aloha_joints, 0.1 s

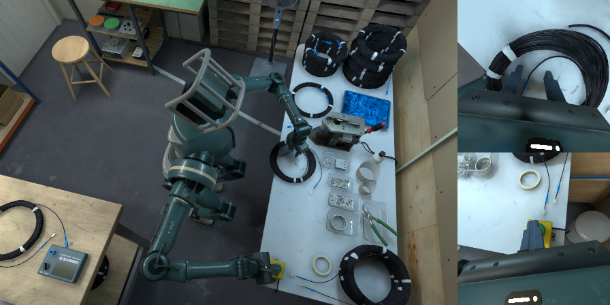R joints 56 99 -74 116 -92 26 -2, 446 -421 862, 67 23 -70, 32 -95 0, 0. L joints 61 40 -73 103 67 -92 107, 446 169 765, 2 1 -100, 74 -67 1, 42. Torso joints 310. Base. Camera 276 -542 2053, -11 43 -90, 97 24 0
[1.066, 0.705, -1.281, 1.795, 1.170, -1.597, 1.861, 0.38, 0.974, 1.723, -1.297, 2.019, -1.613, 0.459, -0.026, 0.00, 0.310, 0.000, 0.000, 0.000]

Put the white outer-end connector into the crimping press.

[1.075, 0.706, -1.275, 1.802, 1.179, -1.609, 1.864, 0.38, 0.974, 1.724, -1.297, 2.019, -1.613, 0.459, -0.027, 0.00, 0.310, 0.000, 0.000, 0.000]
